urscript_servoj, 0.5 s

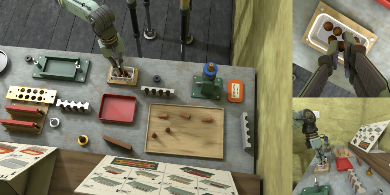R joints 79 87 -65 133 100 -96 -158, 594 -51 66, 22 15 -96, 55 -83 0, 7. Torso joints 534. Camera 1135 264 1130, -37 -15 -92, -21 97 -8
servoj([1.3758, 1.5254, -1.1301, 2.3240, 1.7435, -1.6709, -2.7620])
rq_move(240)
set_torso([0.534])

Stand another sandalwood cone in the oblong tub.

servoj([1.3804, 1.5123, -1.1454, 2.3318, 1.7264, -1.6653, -2.7724])
rq_move(231)
set_torso([0.532])
